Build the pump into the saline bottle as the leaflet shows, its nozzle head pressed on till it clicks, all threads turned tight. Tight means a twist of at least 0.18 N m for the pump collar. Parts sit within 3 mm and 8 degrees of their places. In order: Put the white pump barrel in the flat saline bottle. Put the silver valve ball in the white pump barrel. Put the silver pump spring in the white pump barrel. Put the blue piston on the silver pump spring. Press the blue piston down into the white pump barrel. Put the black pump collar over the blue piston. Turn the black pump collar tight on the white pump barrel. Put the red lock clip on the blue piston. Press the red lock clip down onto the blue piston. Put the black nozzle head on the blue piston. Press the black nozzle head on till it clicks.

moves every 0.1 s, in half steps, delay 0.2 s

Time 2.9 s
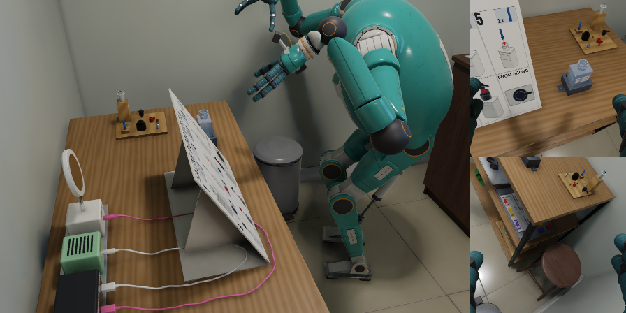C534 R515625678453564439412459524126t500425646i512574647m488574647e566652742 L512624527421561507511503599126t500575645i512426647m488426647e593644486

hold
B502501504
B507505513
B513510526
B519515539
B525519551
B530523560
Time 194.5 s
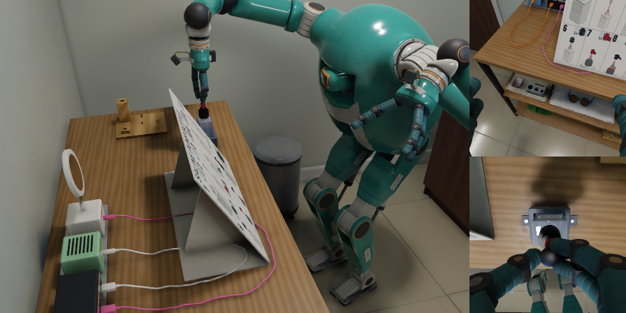C534 R472646553500600499471501596008t500486645i512510645m488512645e485593627 L576624453432561459450503587126t500575645i512426647m488426647e665644468

hold
R500508502498500498500
R500508502496500498500
R500508502492500498500
R500506502490500496500
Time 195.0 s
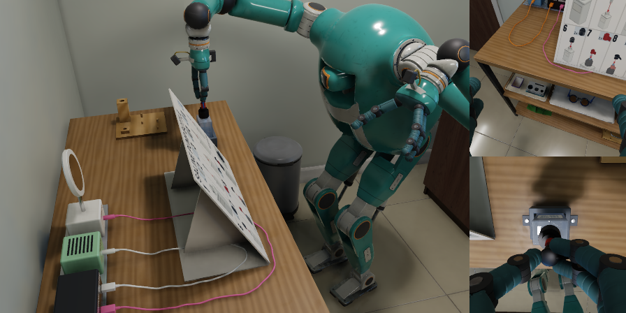C534 R472646553500600498471502596008t500486645i512510645m488512645e485593627 L576624453432561459450503587126t500575645i512426647m488426647e665644468

R498506502490500496500
R498506502490500498500
R500506502492500498500
R500504502494500496500
hold
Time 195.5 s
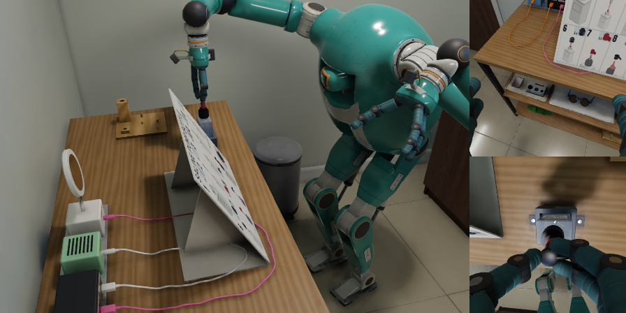C534 R471646553503599490471511595008t500486645i512510645m488512645e484595632 L575624453432561459450503587126t500575645i512426647m488426647e665644468

hold
R502508500498500500500t500521490i500486494m500484494
R502508500496500498500t500528484i500480490m500479490
R500512500496500498500m500478490
R498516500496500498500t500529483
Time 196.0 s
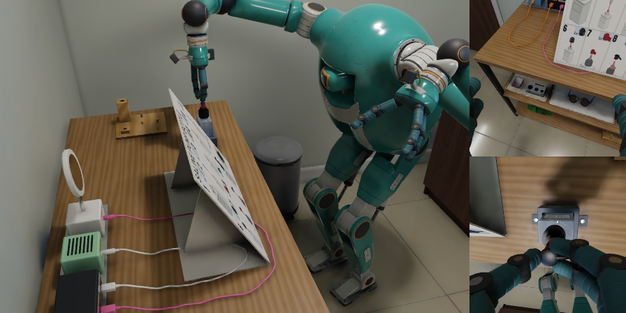C534 R472646553504599486472514595008t500486645i512510645m488512645e484595634 L576624453432561459450503587126t500575645i512426647m488426647e665644468

R500520500t500528484
R500524500i500481491m500478490
R500526500
R500526500
R500526500
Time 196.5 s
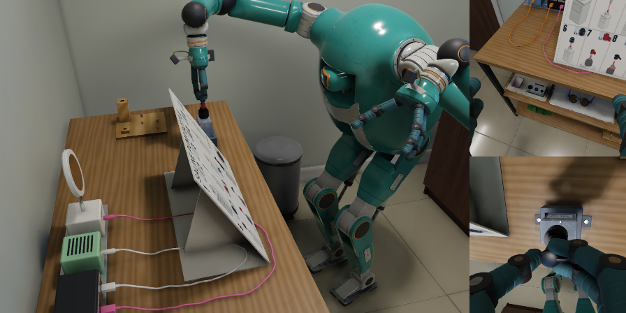C534 R472647553505598483472518594006t500487645i512508644m488511645e484597636 L576624453432561459450503587126t500575645i512426647m488426647e665644468

hold
hold
R498520500t500526485i500483492m500480492
R498516500t500521489i500488495m500485494
R500512500t500518492i500490497m500487496
R500510500t500515493i500492497m500489497
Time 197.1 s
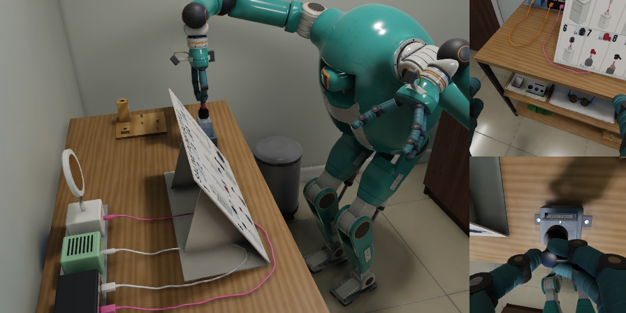C534 R472647553505598483472518594006t500487645i512508644m488511644e483597636 L576624453432561459450503587126t500575645i512426647m488426647e665644468

R500506500t500514494i500493498m500491498
R500506500t500513495i500494498m500491498
R502506500t500512495m500492497
Rt500511496i500495498m500492498
Rt500511496m500493498
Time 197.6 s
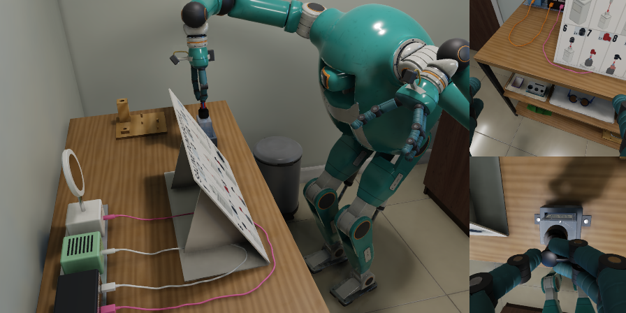C534 R472647553505598484472517594007t500486645i512509645m488512645e484597636 L576624453432561459450503587126t500575645i512426647m488426647e665644468

Rt500510496
Ri500496499
R500506500
R500504500
R500504500t500510496m500494498
R500502500
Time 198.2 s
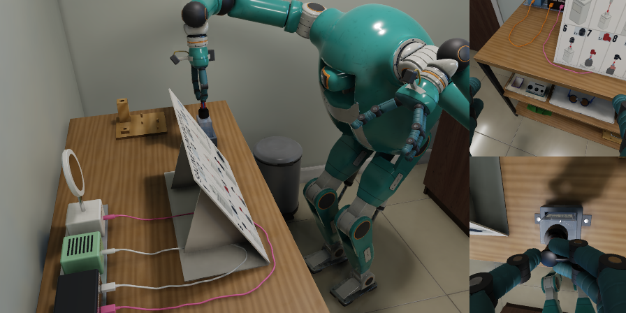C534 R472646553505598484472517594008t500485645i512509645m488512646e484597636 L576624453432561459450503587126t500575645i512426647m488426647e665644468

hold
hold
Rt500507497i500496498m500495498
Rt500502499i500499499m500498499
Rt500499500i500501500m500501500
Rt500498500i500502500m500502500
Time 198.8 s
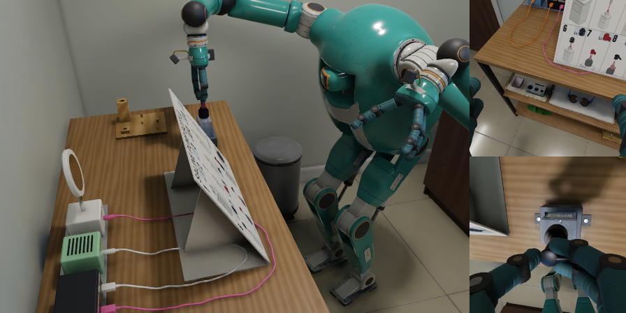C534 R472646553505599484472517594008t500486645i512510645m488512646e484596636 L575624453432561459450503587126t500575645i512426647m488426647e665644468

Rt500497500i500504500m500504500
Rt500496500i500505500m500505500
Rt500488500i500517501m500514501
Rt500481500i500523501m500521501
Rt500475500i500528501m500526501
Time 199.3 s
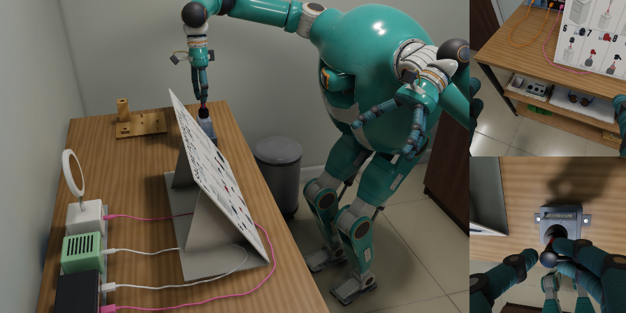C534 R472647553506599484472517594017t500481645i512514645m488517646e484597635 L575624453432561459450503587126t500575645i512426647m488426647e665644468

Rt500473500i500529501m500528500
Rt500479500i500522500m500521500
hold
hold
hold
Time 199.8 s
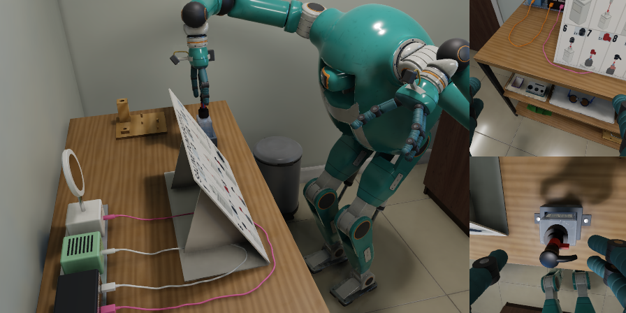C534 R472647553506599484472517594080t500450646i512548647m488548647e484597635 L575624453432561459450503587126t500575645i512426647m488426647e665644468

hold
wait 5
R500502500500498500500
R500506500502490502500
R500510500502480504500
R500516500504466504500e499502488
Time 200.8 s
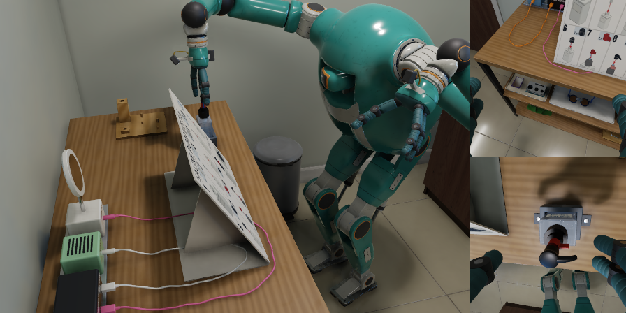C534 R472647553506599484470517594091t500445646i512553646m488553647e484597636 L575624453432561459450503587126t500575645i512426647m488426647e665644468

R500524500506454506500e499506484
R500526498506450506500e499508484
R500528500506448506500
R500528500506446508500
R500530500506448508500
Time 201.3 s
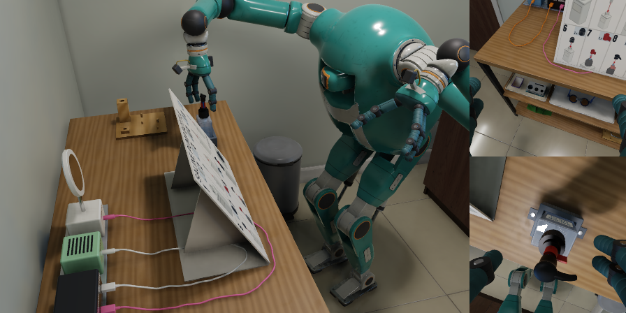C534 R472652553506599490437511577091t500445646i512553646m488553647e483598632 L575624453432561459450503587126t500575645i512426647m488426647e665644468

R500534500506452506500
R500538500506454506500
R500540500506458506500
R500540498504464504500
R500532498504472504500
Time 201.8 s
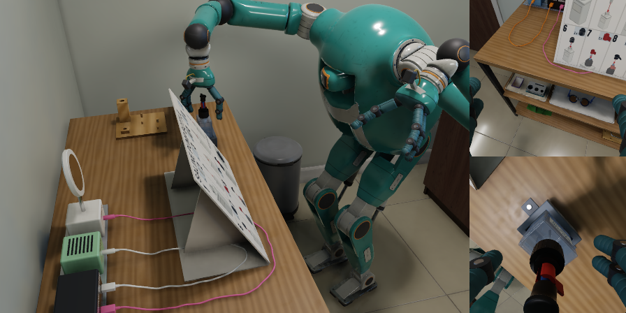C534 R472660553503600497410504543091t500445646i512553646m488553647e483603629 L575624453432561459450503587126t500575645i512426647m488426647e665644468

R500522500502480502500
R500510500
R500502500500498500500
hold
hold
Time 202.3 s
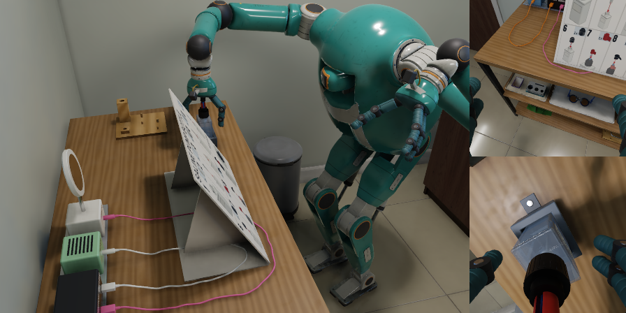C534 R472668553501600500402501521091t500445646i512553646m488553647e482606628 L575624453432561459450503587126t500575645i512426647m488426647e665644468

R500504500
R500506500
R500510500
R500512500
R500516500
R500520500
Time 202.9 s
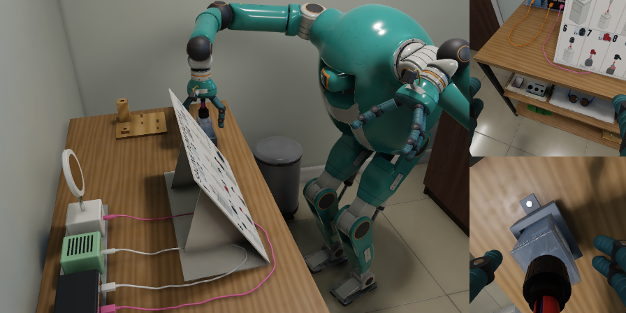C534 R472669553500600500402500521091t500445646i512553646m488553647e482607627 L575624453432561459450503587126t500575645i512426647m488426647e665644468

R500522502e500502500
R500526502
R500528504502500500500
R500528504
hold
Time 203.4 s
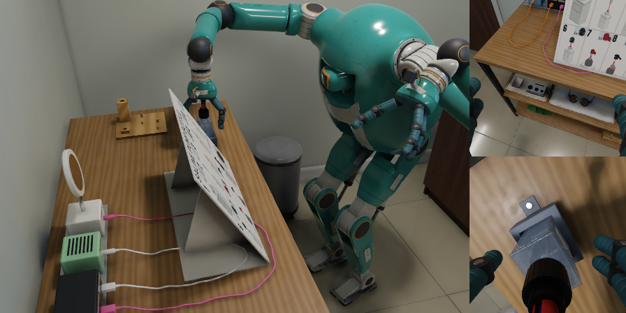C534 R472670553500600499402500521091t500445646i512553646m488553647e482607627 L576624453432561459450503587126t500575645i512426647m488426647e665644468

R502526502
hold
hold
hold
R502526504504500502500
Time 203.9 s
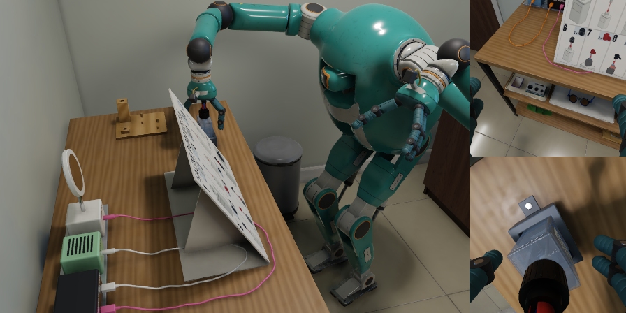C534 R472670553500600499402501521091t500445646i512553646m488553647e482607627 L576624453432561459450503587126t500575645i512426647m488426647e665644468

R500526504506500504500
R498524506510500504500
R498524506510500506500
R498524506510500506500
R498524508510500506500
R496526506510500506500
